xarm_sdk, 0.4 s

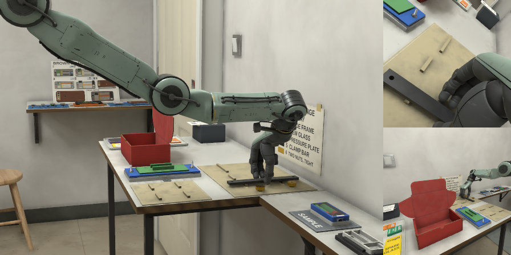R 740 62 867, 0 0 -100, 0 100 0, 33, tips 19 30 148, 31 82 150, 8 82 149, -13 49 80. Camera 92 -1307 1288, 29 94 -18, 96 -29 1
arm.set_servo_cartesian([739.8, 61.7, 866.8, -179.9, -0.1, 179.9])
arm.set_gripper_position(244)
arm.move_thumb(19.2, 29.9, 148.3)
arm.move_index(30.6, 82.0, 149.9)
arm.move_middle(8.2, 82.1, 149.5)
arm.move_ring(-13.3, 48.6, 79.9)

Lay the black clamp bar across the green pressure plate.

arm.set_servo_cartesian([739.5, 61.8, 865.3, -179.9, -0.1, 179.9])
arm.set_gripper_position(196)
arm.move_thumb(19.2, 33.9, 148.3)
arm.move_index(30.6, 77.0, 149.9)
arm.move_middle(8.2, 77.1, 149.5)
arm.move_ring(-13.3, 49.0, 79.5)
